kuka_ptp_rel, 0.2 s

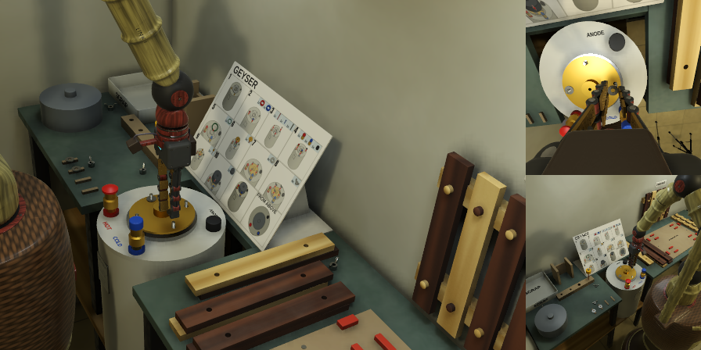R joints -1 -1 44 112 1 25 1, 424 10 95, 0 1 -100, 0 -100 -1, 20. Torso joints 262. Base. Camera 5 -1181 986, 40 75 -54, 90 -43 7

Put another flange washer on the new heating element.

PTP_REL {A1 0.50, A2 0.75, A3 0.60, A4 -0.38, A5 0.01, A6 -0.99, A7 -0.51}
GRIP(16.8)
